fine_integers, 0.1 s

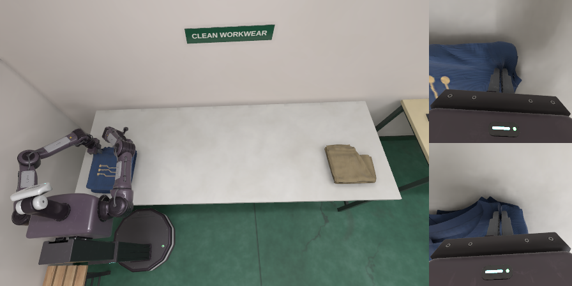R 588 -64 58, 0 0 -100, -23 -97 0, 4. L 579 148 59, 0 -1 -100, 100 -7 0, 4. Base. Camera -163 -713 1554, 44 0 -90, -8 -100 -4
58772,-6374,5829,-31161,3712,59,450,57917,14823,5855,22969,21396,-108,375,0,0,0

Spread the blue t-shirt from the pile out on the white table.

59224,-6571,5645,-31193,3740,-52,0,58344,14945,5563,22948,21441,-12,0,-8,-3,0
